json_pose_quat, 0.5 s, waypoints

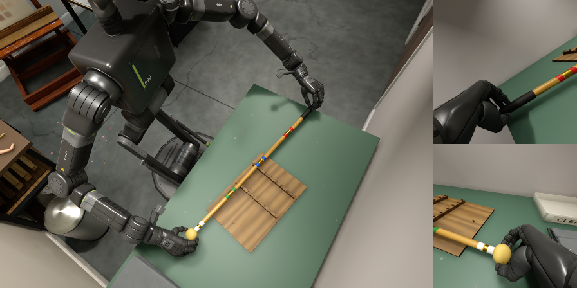R 347 -413 818, 16 47 -87, 94 -35 -1, 38, tips 14 20 124, 21 73 125, 4 73 125, -12 48 114, -28 84 109. L 601 307 819, 36 -40 -84, -79 35 -50, 14, tips 13 -33 123, 22 -64 127, 3 -62 126, -11 -47 117, -28 -55 110. Base. Camera 607 -461 1860, -28 37 -89, 90 42 -11
{"right": {"position": [0.347, -0.413, 0.818], "rotation": [0.150, -0.794, -0.552, -0.207], "gripper": 0.038, "thumb": [0.014, 0.020, 0.124], "index": [0.021, 0.073, 0.125], "middle": [0.004, 0.073, 0.125], "ring": [-0.012, 0.048, 0.114], "little": [-0.028, 0.084, 0.109]}, "left": {"position": [0.601, 0.307, 0.819], "rotation": [0.051, -0.498, 0.821, -0.274], "gripper": 0.014, "thumb": [0.013, -0.033, 0.123], "index": [0.022, -0.064, 0.127], "middle": [0.003, -0.062, 0.126], "ring": [-0.011, -0.047, 0.117], "little": [-0.028, -0.055, 0.110]}, "base": [0.000, 0.000, 0.000]}

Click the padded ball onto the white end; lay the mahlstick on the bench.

{"right": {"position": [0.352, -0.400, 0.818], "rotation": [0.152, -0.795, -0.550, -0.207], "gripper": 0.023, "thumb": [0.016, 0.039, 0.120], "index": [0.020, 0.062, 0.123], "middle": [0.004, 0.066, 0.123], "ring": [-0.011, 0.041, 0.109], "little": [-0.027, 0.084, 0.109]}, "left": {"position": [0.596, 0.295, 0.819], "rotation": [0.050, -0.498, 0.821, -0.275], "gripper": 0.000, "thumb": [0.018, -0.058, 0.114], "index": [0.021, -0.051, 0.124], "middle": [0.004, -0.051, 0.122], "ring": [-0.010, -0.046, 0.117]}}
